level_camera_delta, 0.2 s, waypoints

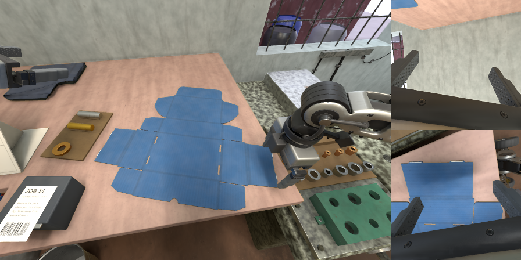R 213 384 222, -1 100 5, 4 5 -100, 110. L -351 171 350, 19 42 88, -91 -25 32, 110. Base. Head 0 49. Camera 470, 0 75 66, 100 0 0

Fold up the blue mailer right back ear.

L513509498505516496500 B500500500
